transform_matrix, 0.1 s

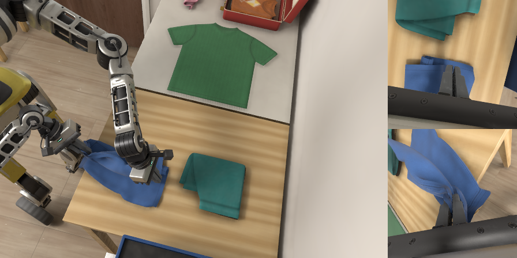R 347 37 863, 59 18 -78, -45 -73 -51, 4. L 607 73 893, 34 9 -94, 27 -96 0, 3. Base. Camera 823 -217 1836, -19 47 -86, 87 50 8
right matrix: 0.669 -0.447 0.594 0.347 -0.653 -0.734 0.184 0.037 0.354 -0.511 -0.783 0.863; gripper: 0.004
left matrix: 0.899 0.275 0.340 0.607 0.258 -0.962 0.094 0.073 0.353 0.003 -0.936 0.893; gripper: 0.003
base: 0.000 0.000 0.000

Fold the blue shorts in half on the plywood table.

right matrix: 0.732 -0.364 0.576 0.341 -0.546 -0.819 0.175 0.051 0.408 -0.443 -0.798 0.869; gripper: 0.000
left matrix: 0.906 0.283 0.313 0.600 0.268 -0.959 0.091 0.093 0.326 0.001 -0.945 0.905; gripper: 0.006
